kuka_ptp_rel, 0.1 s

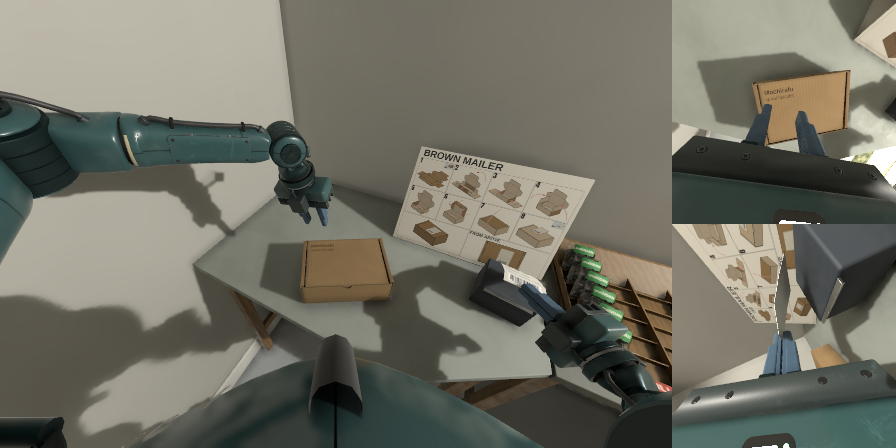R joints 9 101 -76 127 -80 -59 -108, 353 -394 149, 98 13 -17, -19 14 -97, 0. L joints 102 25 -107 91 96 -64 49, 518 48 199, 18 -18 -97, -30 -95 12, 35. Torso joints 428. Base. Head 0 43. Camera 112 0 561, 73 0 -68, 0 -100 0

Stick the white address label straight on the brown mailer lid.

R: PTP_REL {A1 1.37, A2 -1.94, A3 2.61, A4 0.56, A5 1.91, A6 4.07, A7 -2.90}
R: GRIP(0.0)
L: PTP_REL {A1 -0.03, A2 -0.01, A3 0.00, A4 -0.07, A5 0.02, A6 0.00, A7 -0.06}
